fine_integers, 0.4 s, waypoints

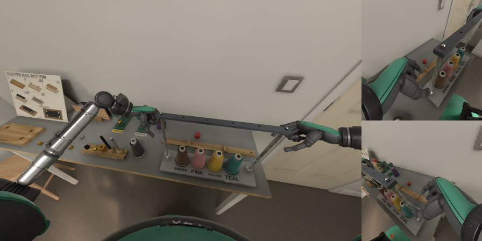R 374 -345 228, -16 72 -67, 98 20 -1, 33, tips 15 14 125, 15 80 125, 6 44 74, -10 40 64, -22 39 57. L 415 125 208, -33 -44 -83, -82 57 2, 32, tips 15 -14 124, 15 -80 125, 6 -44 74, -10 -41 64, -22 -39 57. Base. Head 4 44. Camera 89 5 595, 71 5 -71, 7 -100 0
37401,-34492,22846,-15221,-18654,-6631,3257,1518,1406,12452,1491,7961,12511,646,4365,7391,-983,3985,6440,-2175,3929,5686,41523,12537,20822,12140,-22943,3400,3240,1520,-1431,12444,1545,-7955,12511,581,-4386,7364,-982,-4089,6442,-2171,-3940,5729,0,0,0,693,7676

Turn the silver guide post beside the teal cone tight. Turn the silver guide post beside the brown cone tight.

37724,-32247,9392,-10034,-21333,-4569,3247,1516,1419,12454,1489,7971,12508,647,4353,7352,-984,4032,6576,-2097,3925,5899,41126,11345,7925,9167,-24086,2790,3195,1526,-1424,12445,1539,-7967,12506,576,-4390,7380,-986,-4039,6553,-2168,-3941,5909,-5,7,-1,693,7672
